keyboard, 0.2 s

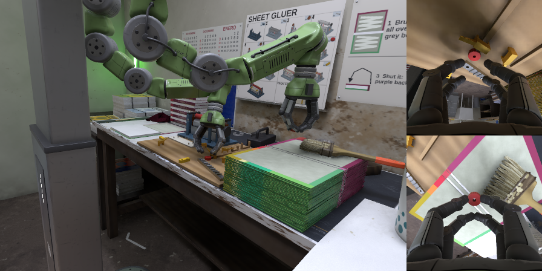R 295 148 736, 1 100 0, 100 -1 2, 18, tips 19 -16 146, 18 17 146, -18 6 142, -18 -6 142. L 29 281 888, -14 92 -37, 94 0 -35, 34, tips 18 25 147, 18 -25 147, -18 -25 147, -18 25 147. Base. Camera 1185, 1 25 97, 100 -5 0

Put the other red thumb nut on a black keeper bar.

R> x15 L> a1 f12 s1
